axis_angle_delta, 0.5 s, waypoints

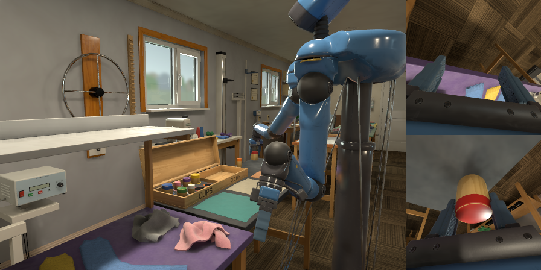R 335 -853 56, 13 -32 -94, 92 38 0, 55. L 252 539 94, 20 37 -91, -4 93 37, 94. Base. Camera 236 1239 441, 23 -97 -12, -97 -23 -1

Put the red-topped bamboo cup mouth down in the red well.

right position: -0.3 0.6 5.4; gripper: 4.8
left position: 0.0 0.0 0.0; rotation: -0.82 -0.56 -0.09 0.2
base: 0.0 0.0 0.0
